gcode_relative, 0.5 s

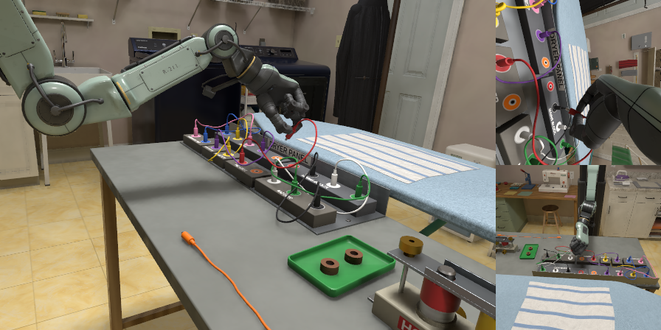R 717 -102 138, 26 -60 -76, 92 38 1, 0, tips 23 41 128, 25 65 131, 8 54 76, -13 52 67. Base. Camera 183 -773 329, 50 81 -31, 86 -50 6

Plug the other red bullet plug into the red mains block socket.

G91 G1 X35.7 Y37.9 Z-30.9 A-9.6 B-4.2 C28.1 S0.0
